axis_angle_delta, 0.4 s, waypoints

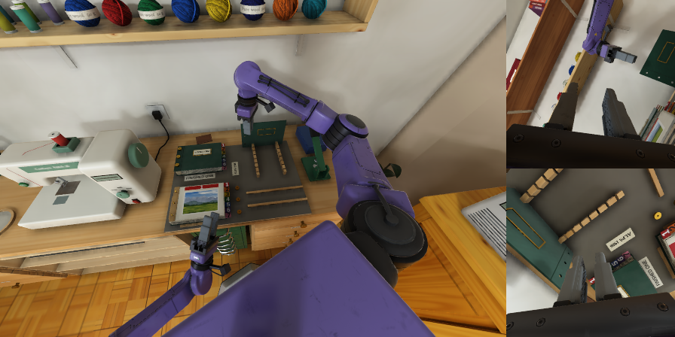R 583 -301 961, -1 1 -100, -65 76 1, 16. L 345 -23 894, 55 -58 60, 37 -48 -80, 36. Base. Head -31 54. Camera 113 -38 1425, 50 -31 -81, -52 -85 0

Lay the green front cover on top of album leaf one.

right position: 2.5 -15.4 -0.4; rotation: -0.01 -0.01 1.00 25.9
left position: 0.5 0.9 0.7; rotation: -0.48 -0.72 -0.49 9.8
base: 0.0 0.0 0.0
